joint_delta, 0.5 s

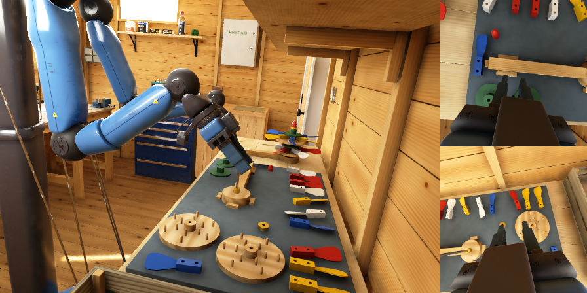R joints 20 -2 129 0 -84 0, 505 -371 215, 64 -23 -73, -34 -94 0, 36. L joints -8 15 91 10 -79 -19, 616 103 96, 42 -23 -88, -46 -89 1, 26. Torso joints 796. Base. Camera 322 -977 432, 19 94 -27, 98 -18 8

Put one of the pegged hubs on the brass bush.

R501500500501500500500 L584580362507528449500
